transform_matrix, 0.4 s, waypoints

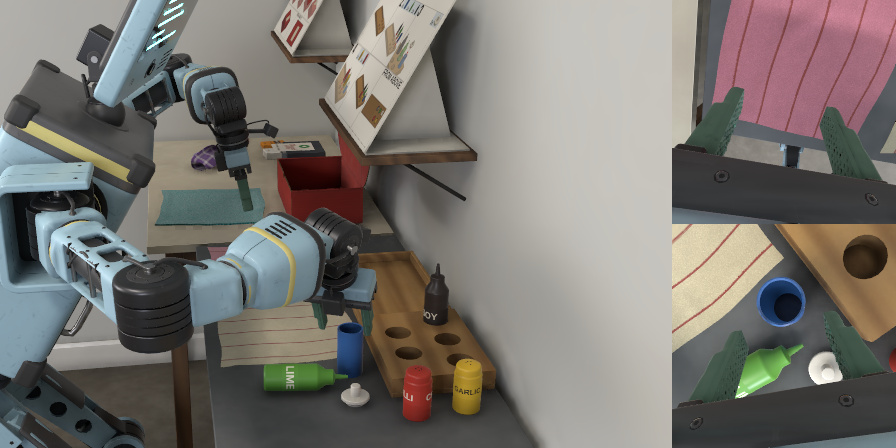R 511 -301 109, 19 40 -90, 90 -43 0, 66. L 392 231 147, 18 1 -98, 0 -100 -1, 66. Base. Camera 259 -1633 798, 16 92 -35, 99 -17 1
right matrix: 0.391 0.901 0.186 0.511 0.810 -0.433 0.396 -0.301 0.437 -0.004 -0.899 0.109; gripper: 0.066
left matrix: 0.984 -0.001 0.177 0.392 -0.002 -1.000 0.007 0.231 0.177 -0.007 -0.984 0.147; gripper: 0.066
base: 0.000 0.000 0.000

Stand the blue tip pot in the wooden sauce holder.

right matrix: 0.377 0.908 0.184 0.520 0.809 -0.419 0.411 -0.282 0.450 -0.006 -0.893 0.083; gripper: 0.072
left matrix: 0.984 -0.001 0.177 0.392 -0.002 -1.000 0.007 0.231 0.177 -0.007 -0.984 0.148
base: -0.001 0.000 0.000
